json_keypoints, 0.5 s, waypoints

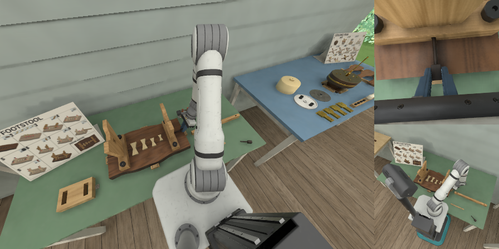R 425 -77 65, 3 42 -91, 100 -7 0, 17. Base. Camera -12 116 777, 52 -27 -81, -46 -89 0
{"arm": {"points": [421.2, -127.2, 173.7, 406.5, -75.4, 64.9, 443.3, -78.0, 64.9]}, "base": [0.0, 0.0, 0.000]}

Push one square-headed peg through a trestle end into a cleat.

{"arm": {"points": [422.4, -99.4, 174.0, 416.9, -48.4, 65.0, 436.9, -49.8, 65.2]}}
